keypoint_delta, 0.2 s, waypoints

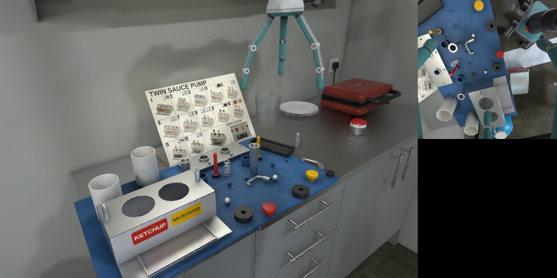R 166 164 651, 0 100 0, -23 0 -97, 175, tips 0 -96 200, 83 48 200, -83 48 200. Base. Camera 525, -2 43 90, 100 6 0

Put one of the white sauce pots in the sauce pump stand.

R501500501499500499498500499 B509517561
